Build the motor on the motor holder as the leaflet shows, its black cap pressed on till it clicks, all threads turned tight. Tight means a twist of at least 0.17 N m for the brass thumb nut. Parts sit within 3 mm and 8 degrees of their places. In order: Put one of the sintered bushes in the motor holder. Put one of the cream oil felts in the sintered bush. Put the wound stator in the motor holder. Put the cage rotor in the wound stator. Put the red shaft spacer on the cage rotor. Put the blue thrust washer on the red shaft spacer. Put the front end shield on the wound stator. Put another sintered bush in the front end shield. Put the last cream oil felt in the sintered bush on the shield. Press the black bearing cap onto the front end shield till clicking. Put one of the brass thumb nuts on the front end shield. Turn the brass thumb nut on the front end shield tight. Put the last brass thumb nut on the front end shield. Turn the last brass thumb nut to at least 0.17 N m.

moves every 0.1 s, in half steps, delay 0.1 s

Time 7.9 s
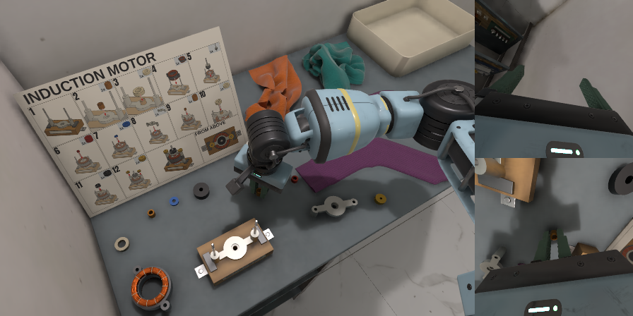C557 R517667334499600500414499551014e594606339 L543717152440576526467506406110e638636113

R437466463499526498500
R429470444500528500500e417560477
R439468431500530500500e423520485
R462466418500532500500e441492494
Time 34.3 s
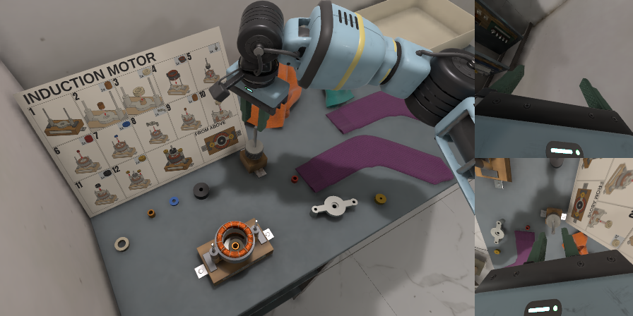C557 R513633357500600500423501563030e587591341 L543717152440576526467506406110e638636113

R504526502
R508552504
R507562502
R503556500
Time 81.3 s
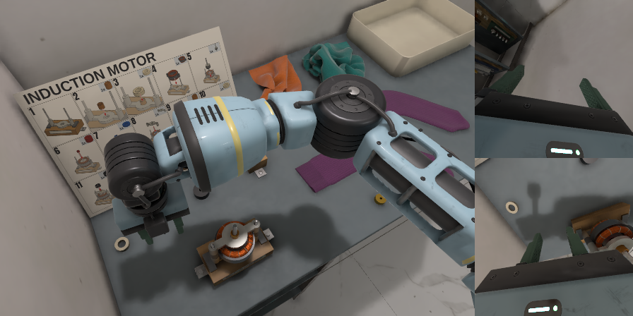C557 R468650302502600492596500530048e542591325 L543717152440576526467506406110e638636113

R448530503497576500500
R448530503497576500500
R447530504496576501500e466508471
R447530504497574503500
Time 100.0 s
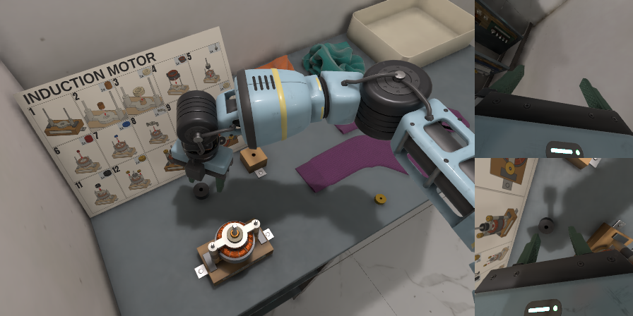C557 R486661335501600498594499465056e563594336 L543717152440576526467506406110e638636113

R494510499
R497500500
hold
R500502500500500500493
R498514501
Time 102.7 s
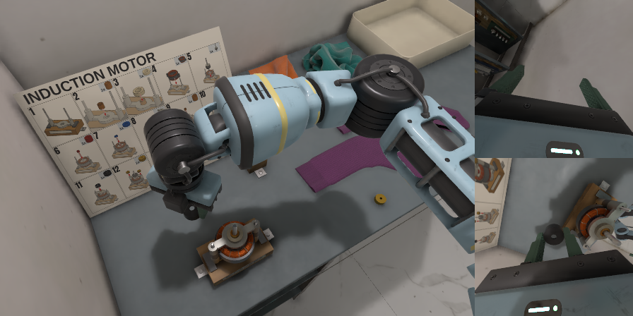C557 R483641310500600500594500465037e557588334 L543717152440576526467506406110e638636113

R560430444e525478508
R566442452
R552478466
R538520480
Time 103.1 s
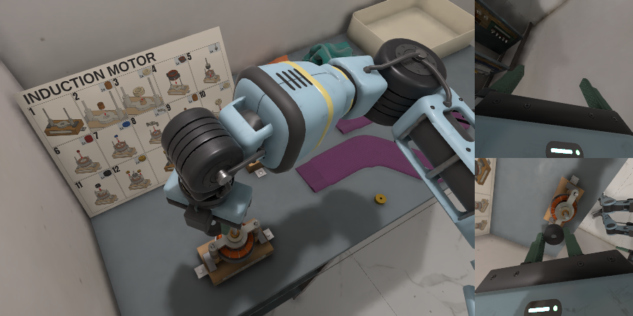C557 R495626298499600501593501465037e562583335 L543716152440576526467506406110e638636113

R518524491
hold
hold
hold
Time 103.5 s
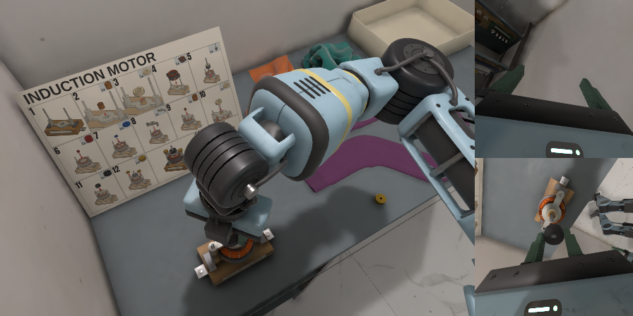C557 R501629295500600500593500464037e565584337 L543717152440576526467506406110e638636113

R504508512
R509516524
R510518525
R509516521
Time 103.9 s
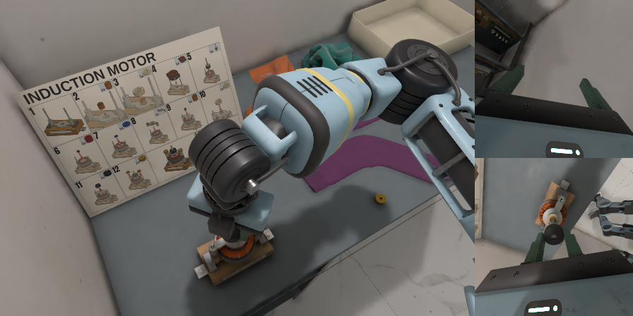C557 R502631298500600500593500465037e567585337 L543717152440576526467506406110e638636113

R506514513
R502510506
R500510500
R499512498
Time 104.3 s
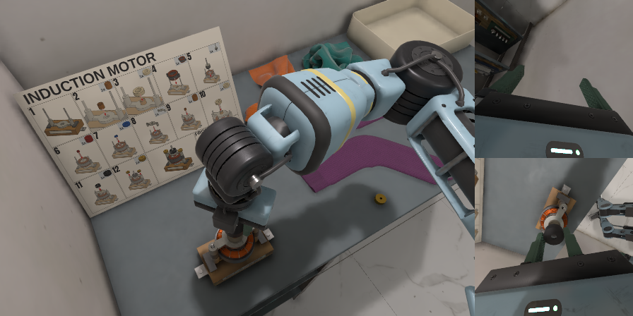C557 R503634300500600500594500465037e570586338 L543717152440576526467506406110e638636113

hold
R500502500
hold
hold
R500514500
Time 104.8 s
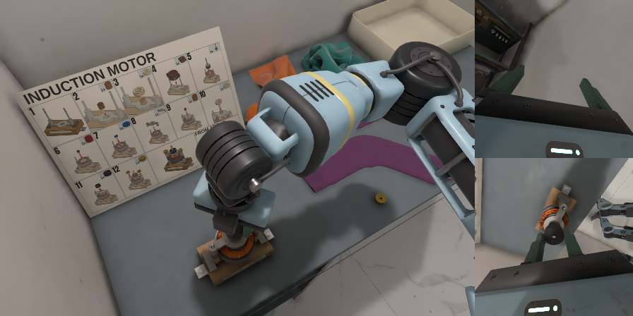C557 R503635300500600500594500465037e570587338 L543717152440576526467506406110e638636113

R500528500
R500532500
R498526501
R498520501
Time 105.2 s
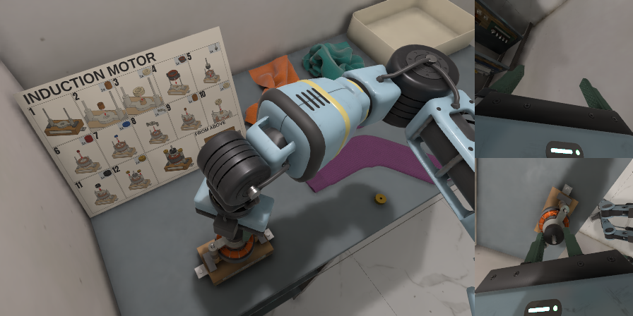C557 R503641300500600500594500465037e570588338 L543717152440576526467506406110e638636113

R500512500
R500510500
R500512500
R500514500
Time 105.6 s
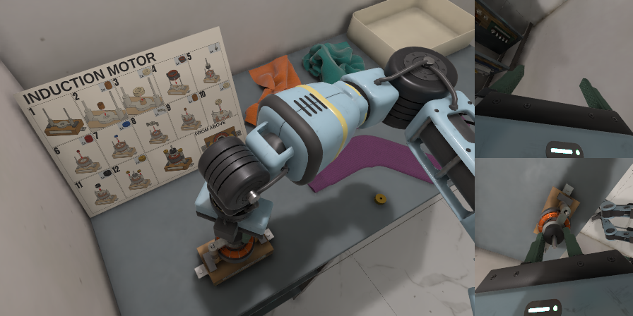C557 R503643300500600500594500465037e570589338 L543717152440576526467506406110e638636113

R500518500
R501520502
R501522502
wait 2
R501524502
R501526502
R501528502
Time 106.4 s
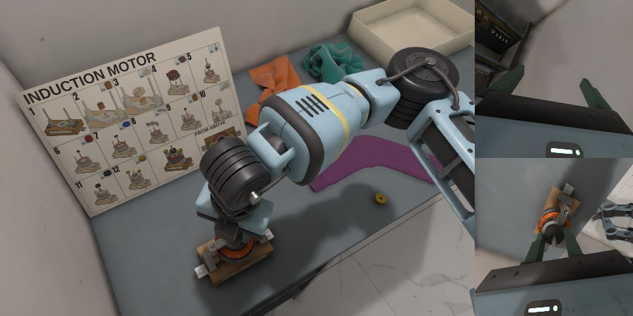C557 R503643300499600500594501465037e570589338 L543717152440576526467506406110e638636113

R498528501
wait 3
R500514503
R500502503500500500510
R498498501500500500508
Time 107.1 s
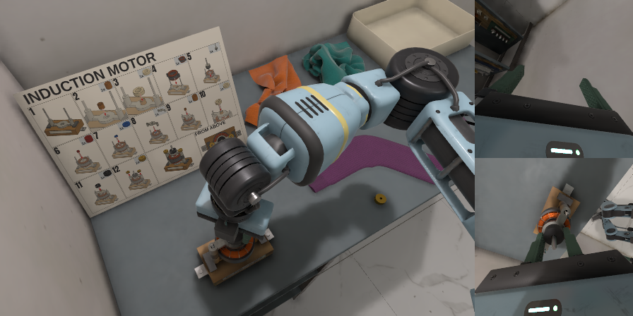C557 R503644300500600500594500465037e570589338 L543717152440576526467506406110e638636113

R500496500
hold
hold
hold
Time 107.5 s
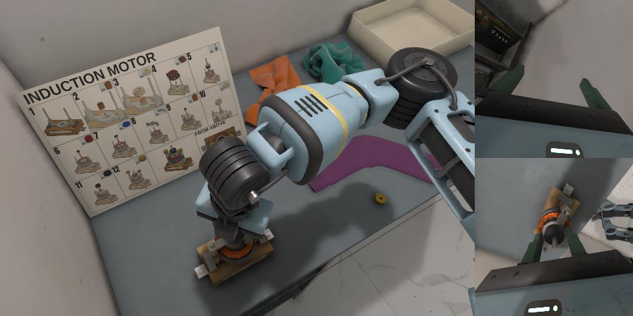C557 R503643300500600500594500465045e570589338 L543716152440576526467506406110e638636113

R500472500500492500500e500484500
R503440500500480500500
R510420502500466500500
R521422507500452500497
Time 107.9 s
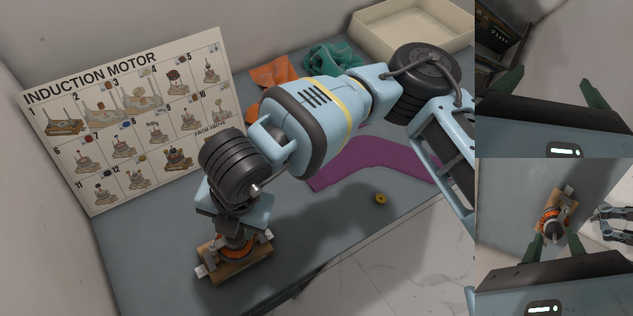C557 R503637301500600500596500471045e571587338 L543717152440576526467506406110e638636113

R536456512500446500500
R551496518502446499500
R566524524502446499500
R577536528500446500500
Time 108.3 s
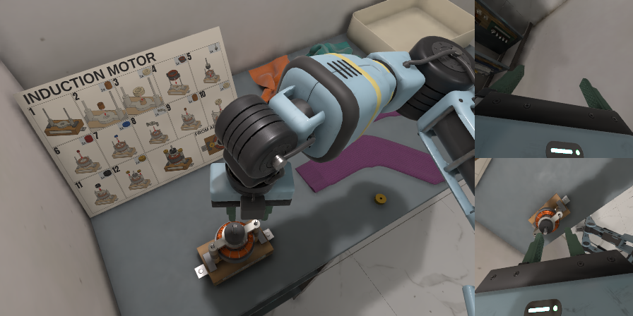C557 R510627303500600500600500509042e577586340 L543717152440576526467506406110e638636113

R583540530500446500500
R585540529500446500500
R582540529500446500500
R582542529500444500500
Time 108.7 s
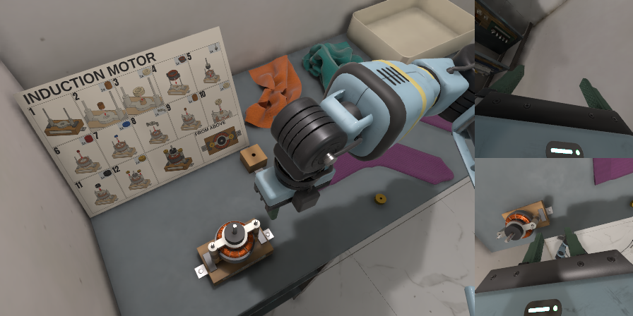C557 R530636310500600500586500552042e603591340 L543717152440576526467506406110e638636113

R585542529501444502500e605518474
R585540529501444502500e603522466
R582538529500444500500
R583540530502444499500
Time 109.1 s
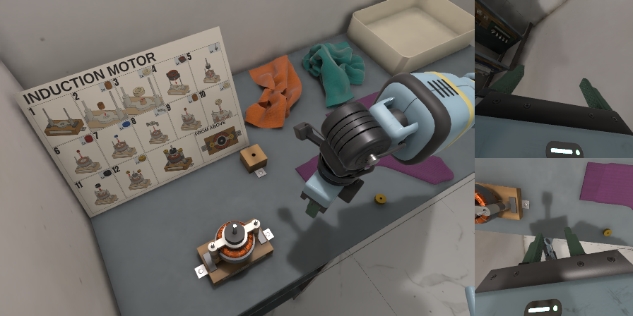C557 R546644316499600500561500579042e621594335 L543716152440576526466506406110e638636113

R583542530502444499500
R583540530500444500500
R582538529500444500500e582504436
R583540530503444500500
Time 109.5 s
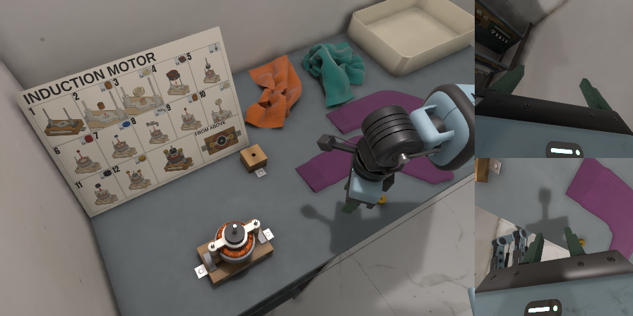C557 R564653322500600500524500597042e641594324 L543717152440576526467506406110e638636113

R582540532501444502500
R581538530500446500500
R568532525502454499500e540494450
R553526519502464499500
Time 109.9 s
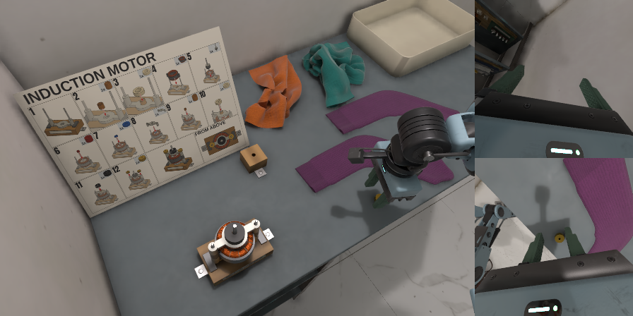C557 R582661329500600500484500599042e655592310 L543716152440576526467506406110e638636113

R529514510500480500500
R511504504500492500500
hold
hold
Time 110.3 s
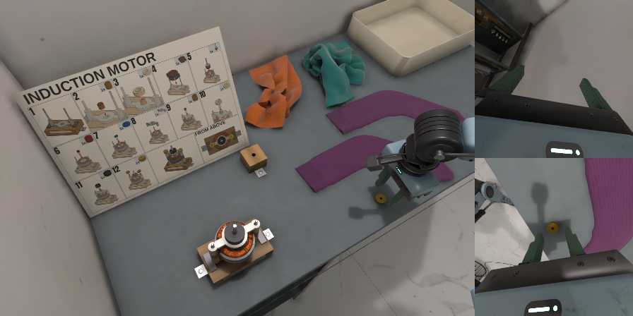C557 R589665331500600500467500594042e660592304 L543717152440576526467506406110e638636113

R495514497500500500494e493488511
R493528495e485478520
R495532497e485478520
R497528497e487484516
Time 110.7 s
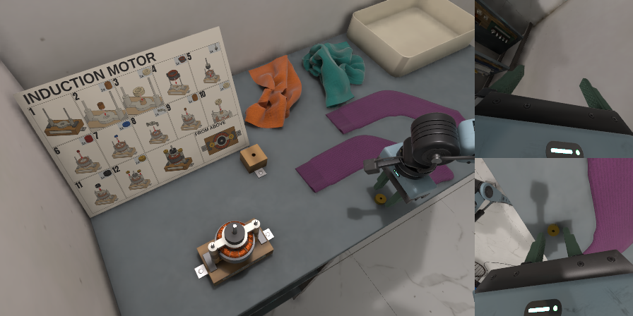C557 R589668330500600500467500594036e658589306 L543717152440576526467506406110e638636113

R499518498e492486512
R500508500e492484509
hold
hold
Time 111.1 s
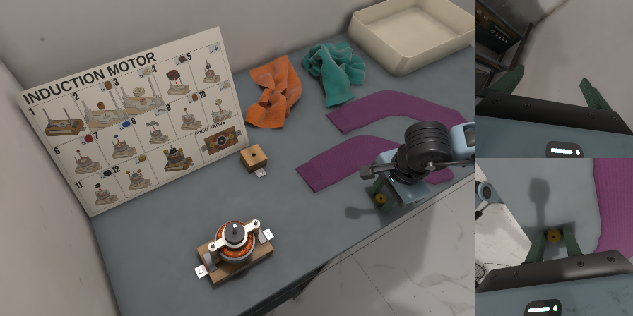C557 R588672330500600500467500594036e656586309 L543716152440576526467506406110e638636113

hold
R500500500500500500485
hold
hold
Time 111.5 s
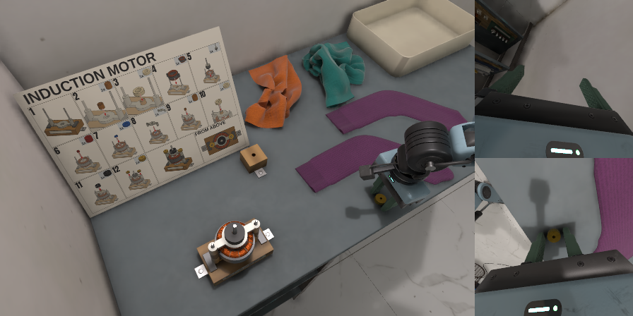C557 R588672330500600500467500594030e656585309 L543717152440576526467506406110e638636113

R500500500500500500494
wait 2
R486482496500494500500
R472464491500486500500
R453460484500476500500
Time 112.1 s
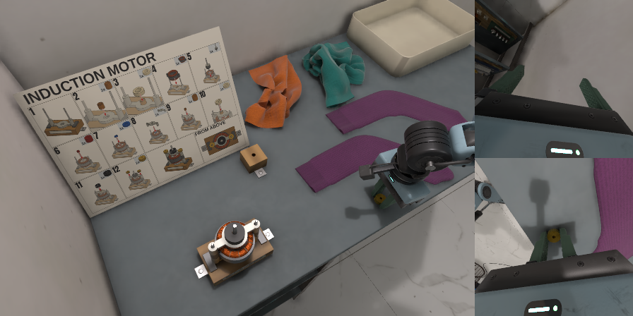C557 R587671330500600500465500594024e655585309 L543717152440576526467506406110e638636113

R437464479500468500500e467502539
R430464477500462500500e455510546
R428466478500462500500e448506550
R430466477500464500500e442508549
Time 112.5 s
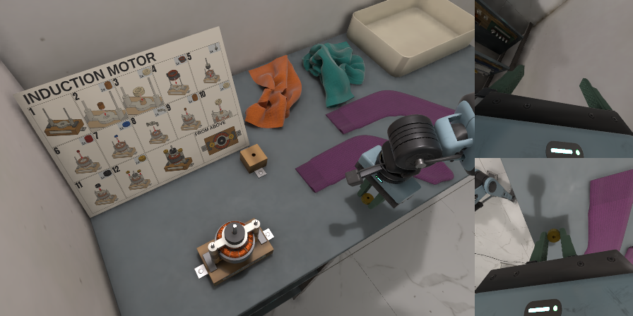C557 R575662326500600500445500584024e649585317 L543717152440576526467506406110e638636113

R430464477500464500500e441510548
R430464477500464500500e437512546
R430466477500464500500
R430466477500462500500
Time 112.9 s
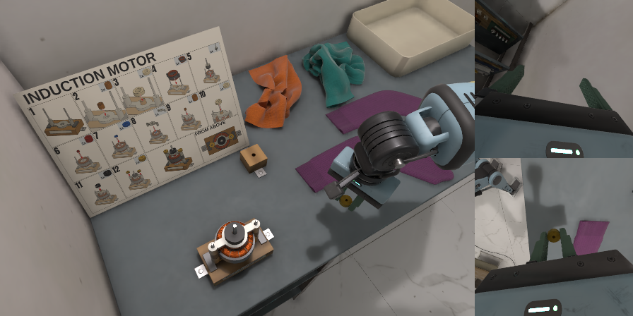C557 R558654320500600500422500563024e632587330 L543717152440576526467506406110e638636113

R430464477500462500500
R428464478500464500500
R428464478500464500500
R430466477498464501500
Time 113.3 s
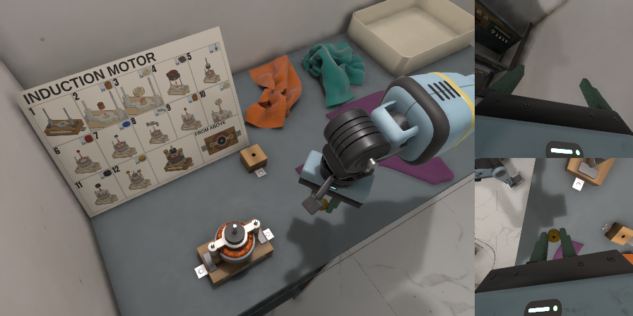C557 R544647316500600500409500542024e619588336 L543717152440576526467506406110e638636113

R430466477500464503500
R431466478501464502500
R431464478500464500500
R430464477500462500500
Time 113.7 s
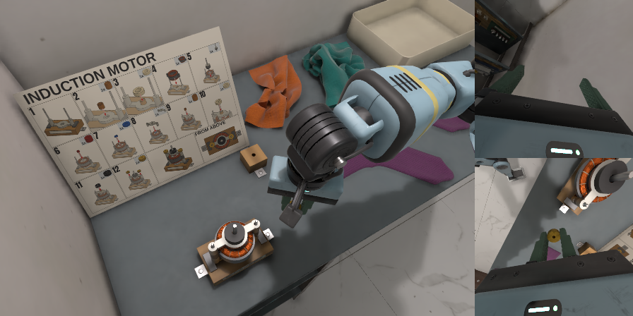C557 R529639311500600500401500516024e601590340 L543717152440576526467506406110e638636113

R428466478500462500500
R428466478500464500500
R430464477500464500500e418488491
R433466477501464502500
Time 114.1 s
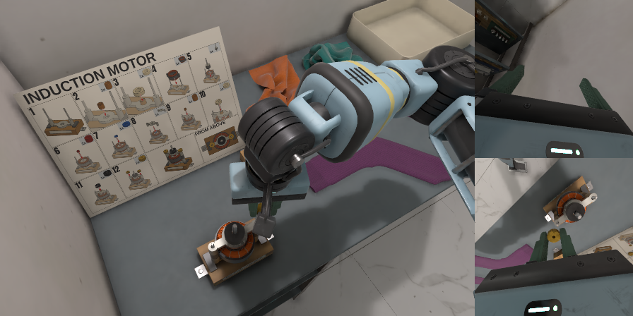C557 R513632306500600500401500488024e581590340 L543717152440576526467506406110e638636113

R438468480501464502500
R449480485500464500500
R459488487500462500500
R459500487501464502500
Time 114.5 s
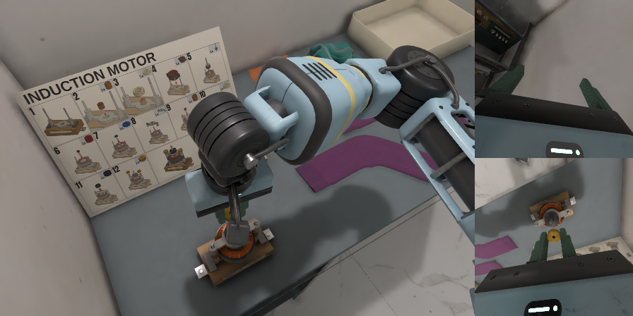C557 R500625302501600500408500461024e567588337 L543717152440576526467506406110e638636113

R455512485500464503500
R460534486500464500500
R470552491500464500500
R483556495500470500500
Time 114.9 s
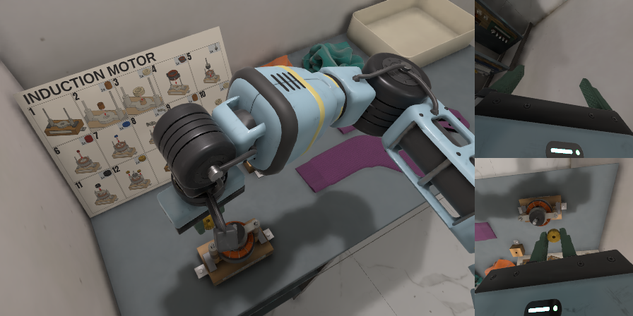C557 R491628299500600500422500437024e558589334 L543717152440576526467506406110e638636113

R494548499501476502500
R500528500
R500510500498496501500
hold
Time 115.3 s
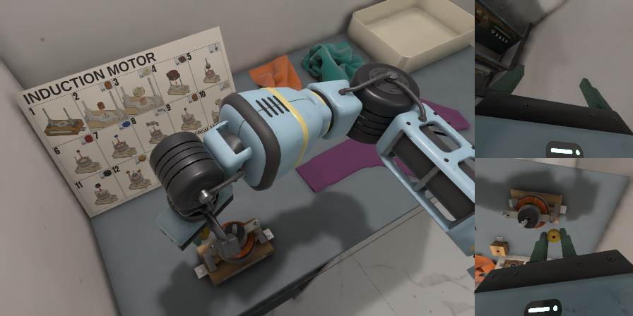C557 R489638298500600500434500425024e557592334 L543717152440576526467506406110e638636113

R500498500500500500500
R503498497
R517502486e508492504
R528504477
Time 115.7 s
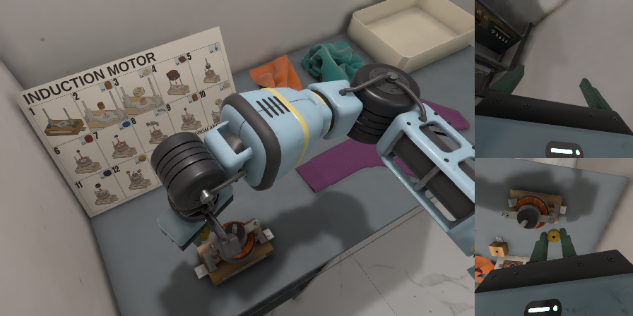C557 R489638298500600500435500424024e557593334 L543717152440576526467506406110e638636113

R522506482
R508508494
R500510500
R500512500
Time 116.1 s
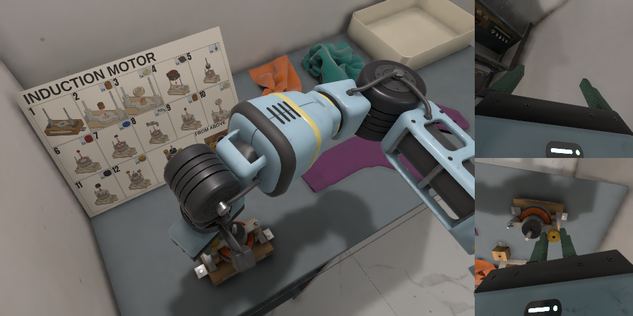C557 R493640295500600500435500424024e559592335 L543717152440576526467506406110e638636113

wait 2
R500500500
hold
R500502500
R500506500
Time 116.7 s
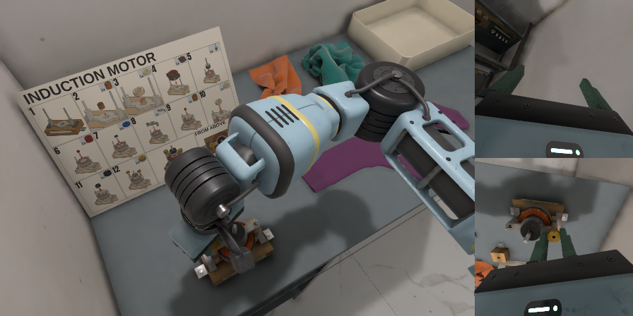C557 R493641295500600500435500424024e559593335 L543717152440576526467506406110e638636113

R500512500
R500512500
R500508500
hold
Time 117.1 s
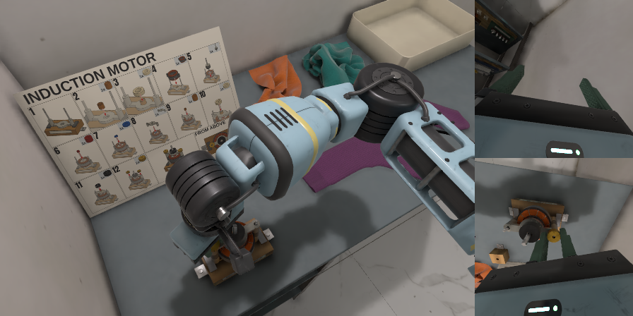C557 R493643295500600500435500424024e559593335 L543717152440576526467506406110e638636113

R500500500500508500500
R500500500500542500500
R500500500499580498500
R500500500499598498500
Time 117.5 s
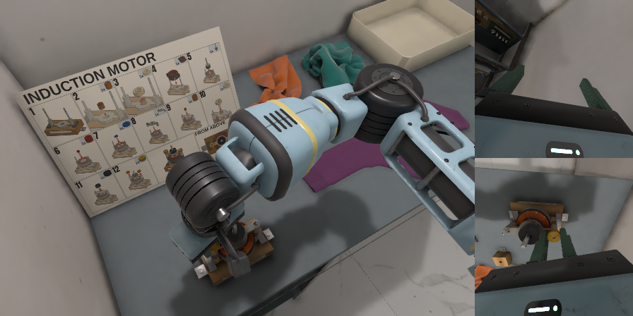C557 R493643295500600500425500433024e559593335 L543717152440576526467506406110e638636113

R501500502499602498500
R501500502500602500500e500496500
R501500502502604499500
R501500502499602498500
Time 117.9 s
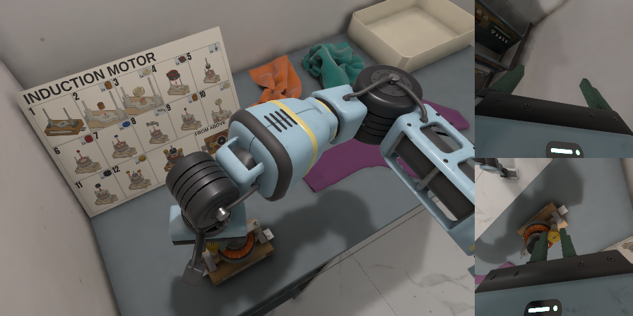C557 R493643295500600500400500502024e559594335 L543717152440576526467506406110e638636113

R501500502499602498500
R501500502499604498500
R501500502500604497500e496494498
R501500502500602497500
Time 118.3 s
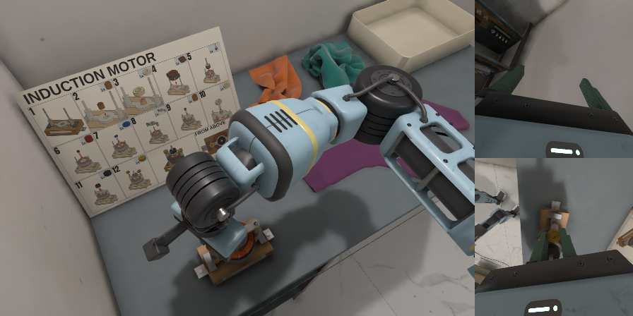C557 R493643295499600500429500570024e559594335 L543717152440576526467506406110e638636113

R501500502499602498500
R501500502499602498500
R501500502499604498500
R500500500499604498500
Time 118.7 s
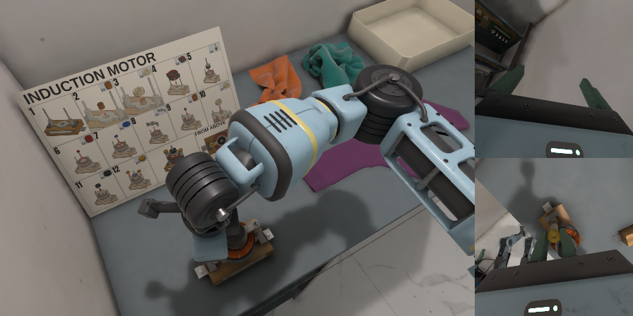C557 R493643295500600500497500600024e559594335 L543717152440576526467506406110e638636113

R500498500499602498500e501494502
R500498500499602498500
R501498502500602500500
R501498502500602500500
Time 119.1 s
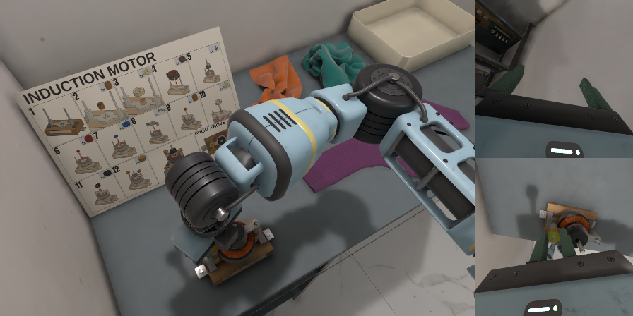C557 R493644295500600500567500574024e559594335 L543717152440576526467506406110e638636113

R500498500499604498500
R500498500499604498500
R500498500499602498500e500494500
R500498500500602500500
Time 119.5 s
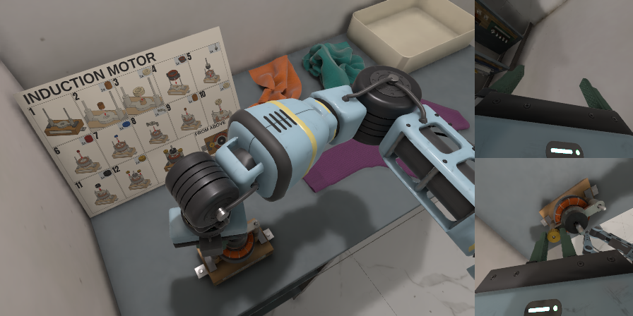C557 R493644295500600500600500507024e559595335 L543717152440576526467506406110e638636113

R500498500500596500500
R500498500499558498500
R500498500499522498500
hold
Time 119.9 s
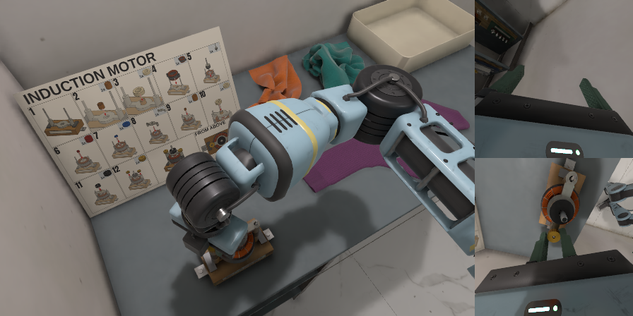C557 R493644295500600500585500447024e559594335 L543717152440576526467506406110e638636113

hold
R501498502500500500510
R501498502500492500505
R501498502500454500500
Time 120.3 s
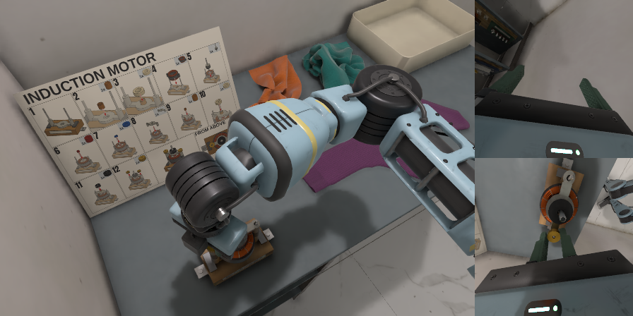C557 R493643295500600500584500445028e559594335 L543717152440576526467506406110e638636113

R500500500500414500500
R500502500501396502500e500496500
R500502500501390502500
R500500500501390502500
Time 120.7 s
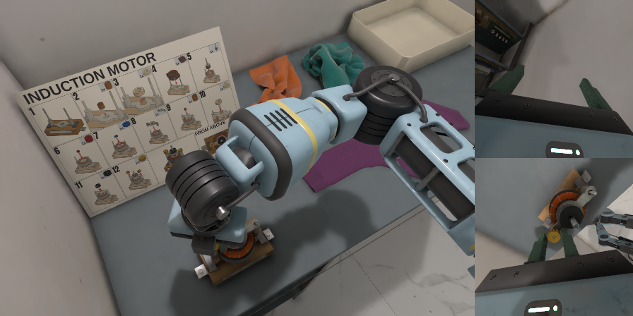C557 R493643295500600500600500495029e559594335 L543717152440576526467506406110e638636113

R500500500500390500500
R500500500500392500500
R500500500501390502500e500494500
R500500500501390502500
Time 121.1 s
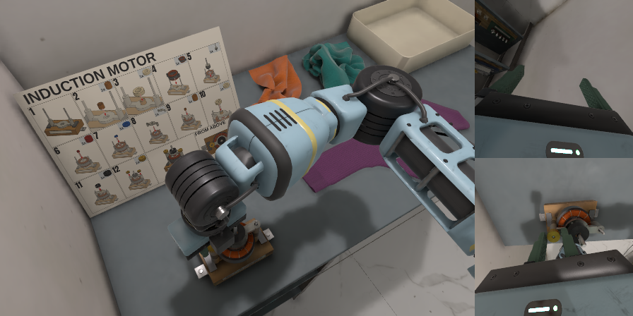C557 R493643295500600500572500569029e559594335 L543717152440576526467506406110e638636113

R500498500501390502500
R500502500500392500500
R500500500500392500500
R500500500501392502500e500496500
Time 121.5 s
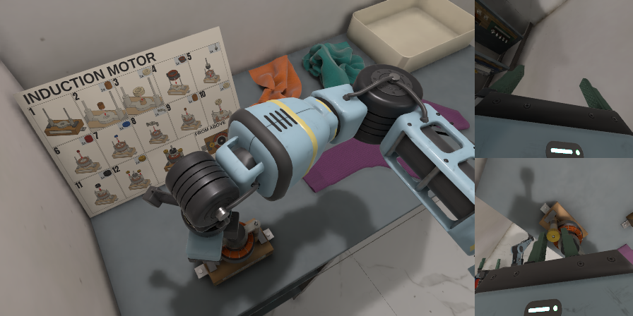C557 R493643295500600500499500600029e559594335 L543717152440576526467506406110e638636113

R500500500501390502500
R500500500500390500500
R500500500500390500500
R500500500500390503500
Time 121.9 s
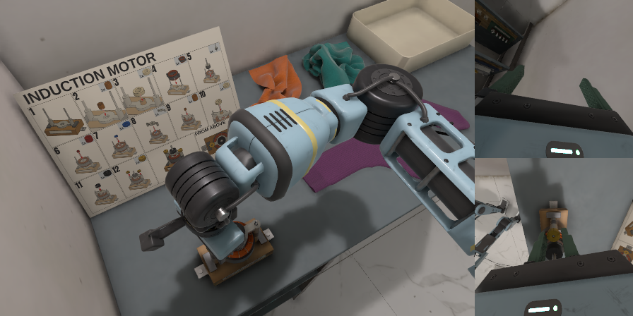C557 R493643295500600500427500568029e559594335 L543717152440576526467506406110e638636113

R500500500501392502500e500494500
R500500500500392500500
R500498500500392500500
R500500500500390500500
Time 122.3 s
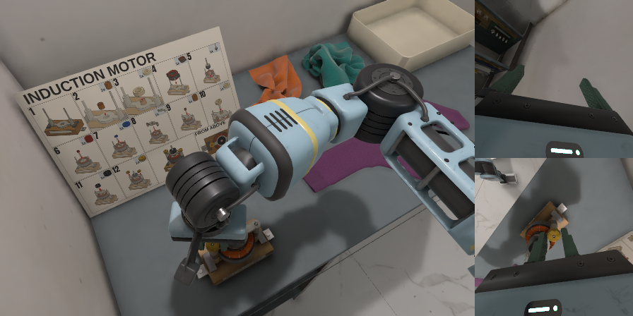C557 R493643295500600500401500483029e559594335 L543717152440576526467506406110e638636113

R500500500501390502500
R500500500501390502500e500496500
R500500500500390500500
R500500500500390500500
